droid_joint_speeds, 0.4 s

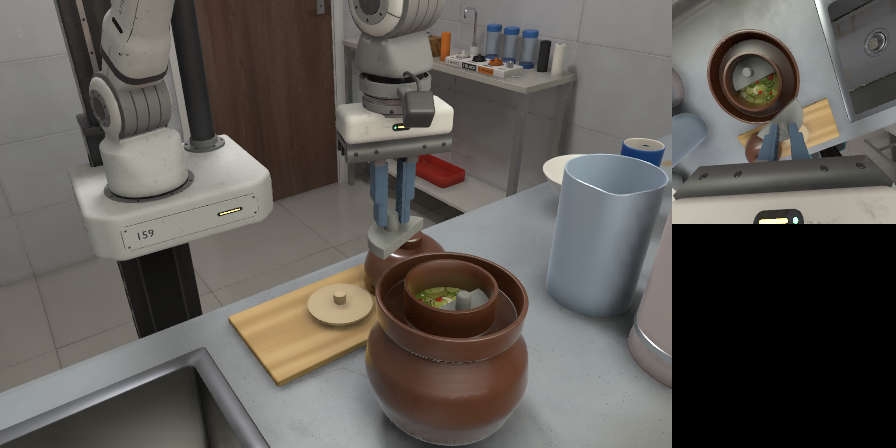R joints -16 31 84 0 66 33, 624 165 1049, -1 0 -100, -28 -96 1, 15. Torso joints 500. Camera 1068 -143 1336, -77 41 -49, 49 87 -4

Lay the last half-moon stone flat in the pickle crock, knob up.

[-0.04, 0.36, -0.56, -0.01, 0.19, 0.74, 1.00, 0.000]
